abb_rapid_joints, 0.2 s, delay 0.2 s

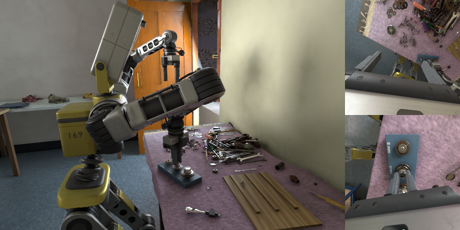R joints 114 15 -115 124 -80 63 154, 292 -26 62, 0 0 -100, 80 60 0, 18. L joints 157 51 -121 98 -48 110 -119, 339 271 373, 0 0 -100, 31 -95 0, 110. Torso joints 351. Base. Camera 119 -818 472, 19 95 -25, 98 -21 -4
T_ROB_R: MoveAbsJ [113.6,15.1,-115.3,123.6,-79.7,62.6,154.2], vmax, fine, tool0;
T_ROB_R: g_MoveTo 17.8;
T_ROB_L: MoveAbsJ [157.4,51.1,-120.6,98.2,-47.5,109.8,-118.7], vmax, fine, tool0;
T_ROB_L: g_MoveTo 110.0;
Set_torso [350.5];
Set_base [0.0,0.0,0.0];

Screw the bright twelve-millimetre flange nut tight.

T_ROB_R: MoveAbsJ [114.0,14.9,-115.7,123.6,-79.4,62.1,164.2], vmax, fine, tool0;
T_ROB_R: g_MoveTo 0.0;
Set_base [-0.2,0.0,0.0];
